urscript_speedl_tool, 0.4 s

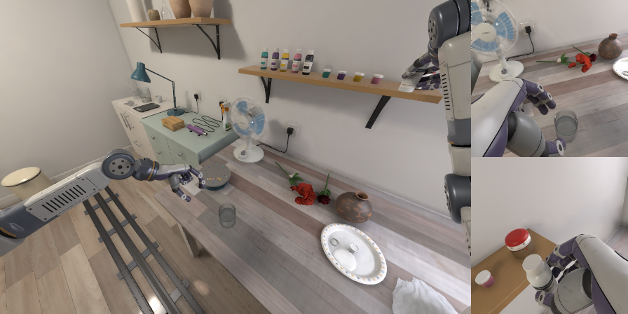R 514 89 493, 12 64 76, 99 1 -16, 25, tips 14 25 124, 23 65 126, 4 65 125, -13 59 122, -27 60 109. L -136 410 340, 47 85 -23, -59 11 -80, 44, tips 15 -17 124, 24 -77 125, 7 -76 125, -10 -40 66, -21 -39 59. Base. Head 4 38. Camera 660, 0 62 79, 100 0 0

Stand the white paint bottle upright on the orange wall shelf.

speedl(in_tool([0.102, 0.018, 0.054, -0.15, -0.03, 0.12]), a=5) # right
rq_move(226) # right
set_thumb([0.004, -0.001, 0.000]) # right
set_index([0.000, 0.000, 0.000]) # right
set_middle([0.000, 0.000, 0.000]) # right
set_ring([0.000, 0.000, 0.000]) # right
set_little([0.000, 0.000, 0.000]) # right
speedl(in_tool([0.000, 0.000, 0.000, 0.00, 0.00, 0.00]), a=5) # left
rq_move(139) # left
set_thumb([0.000, 0.000, 0.000]) # left
set_index([0.000, 0.000, 0.000]) # left
set_middle([0.000, 0.000, 0.000]) # left
set_ring([0.000, 0.000, 0.000]) # left
set_little([0.000, 0.000, 0.000]) # left
set_base([0.000, 0.000, 0.000])
set_head([0.00, 0.00])
